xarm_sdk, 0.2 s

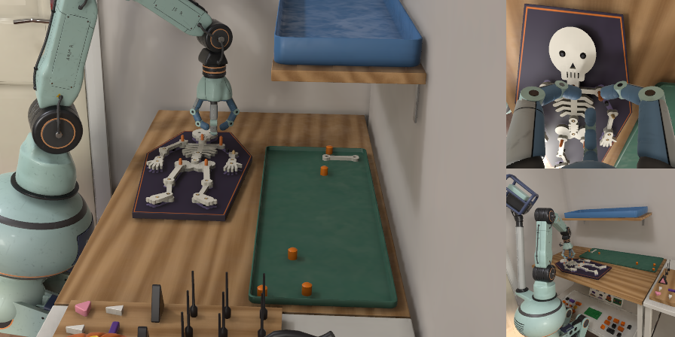R 356 141 57, -1 0 -100, 90 -43 -1, 33, tips 0 -23 133, 21 12 133, -23 13 133. Base. Camera 561 -1755 745, -5 92 -38, 100 6 1
arm.set_servo_cartesian([355.6, 141.0, 57.0, -179.2, 0.2, 64.6])
arm.set_gripper_position(198)
arm.move_thumb(0.0, -23.2, 132.9)
arm.move_index(20.9, 12.3, 133.3)
arm.move_middle(-22.8, 13.0, 132.9)
base.move(0.0, 0.0, 0.0)

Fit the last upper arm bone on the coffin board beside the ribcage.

arm.set_servo_cartesian([404.7, 133.0, 55.9, -179.7, 0.0, 73.0])
arm.set_gripper_position(166)
arm.move_thumb(0.0, -23.1, 131.3)
arm.move_index(18.0, 10.7, 131.2)
arm.move_middle(-19.2, 11.2, 130.7)
